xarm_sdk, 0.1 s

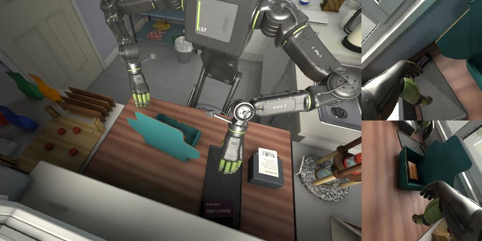R 405 -194 134, 15 -9 -98, 53 84 1, 58, tips 15 10 125, 21 83 125, 4 83 125, -12 84 122, -28 86 110. L 485 261 117, 0 0 -100, -96 -29 0, 70, tips 15 -4 125, 21 -90 126, 4 -89 126, -13 -89 122, -28 -91 108. Base. Camera 782 246 770, -47 -29 -83, -50 86 -1
right.set_servo_cartesian([404.8, -193.9, 133.6, 179.5, 10.1, 147.6])
right.set_gripper_position(511)
right.move_thumb(15.2, 10.4, 124.8)
right.move_index(20.7, 83.1, 125.5)
right.move_middle(3.9, 83.1, 125.3)
right.move_ring(-12.4, 83.8, 121.7)
right.move_little(-27.6, 85.7, 109.6)
left.set_servo_cartesian([485.1, 261.1, 117.1, 179.9, -0.2, -73.2])
left.set_gripper_position(621)
left.move_thumb(15.5, -4.3, 124.7)
left.move_index(21.3, -89.8, 126.0)
left.move_middle(4.0, -89.2, 125.7)
left.move_ring(-12.7, -89.4, 121.6)
left.move_little(-27.6, -91.1, 108.4)
base.move(0.0, 0.0, 0.0)

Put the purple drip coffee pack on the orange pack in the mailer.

right.set_servo_cartesian([405.4, -194.2, 133.2, 179.6, 10.0, 147.6])
right.set_gripper_position(514)
right.move_thumb(15.8, 10.6, 124.9)
right.move_index(20.6, 82.9, 125.6)
right.move_middle(3.9, 83.2, 125.2)
right.move_ring(-12.4, 83.5, 121.8)
right.move_little(-27.4, 85.3, 109.4)
left.set_servo_cartesian([534.8, 283.4, 113.8, 179.9, -0.2, -69.2])
left.set_gripper_position(623)
left.move_thumb(15.4, -4.7, 124.7)
left.move_index(21.3, -89.8, 125.9)
left.move_middle(4.0, -89.3, 125.7)
left.move_ring(-12.7, -89.3, 121.5)
left.move_little(-27.1, -91.5, 108.6)
base.move(0.1, 0.0, 0.0)
